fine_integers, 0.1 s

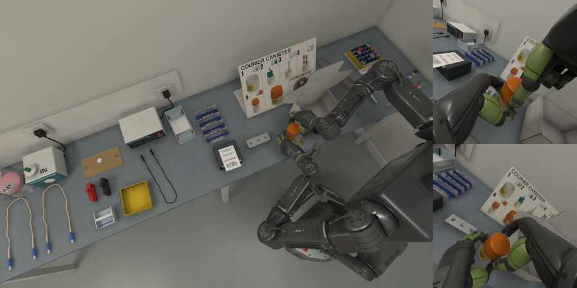R 443 19 204, 4 -2 -100, 96 -28 4, 63, tips 16 6 124, 24 84 126, 6 84 126, -10 42 58, -22 41 52. L 436 33 148, 44 -73 -52, -85 -53 2, 48, tips 18 -15 124, 24 -79 126, 6 -78 125, -10 -43 56, -22 -42 51. Base. Camera 264 553 1183, 32 -20 -93, -62 -79 -4
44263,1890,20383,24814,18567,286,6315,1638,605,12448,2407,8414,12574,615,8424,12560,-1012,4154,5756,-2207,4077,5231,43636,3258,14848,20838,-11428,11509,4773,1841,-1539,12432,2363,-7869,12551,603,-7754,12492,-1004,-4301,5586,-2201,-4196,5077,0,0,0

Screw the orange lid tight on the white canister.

44316,1799,20281,20523,23450,206,6263,1565,805,12447,2329,8489,12564,611,8595,12560,-1012,4054,6056,-2107,3977,5831,43607,3138,14869,20847,-11436,11491,3302,2152,-5623,11023,2191,-5797,12137,559,-5831,11840,-1015,-4324,5575,-2164,-4197,5068,-2,16,-1
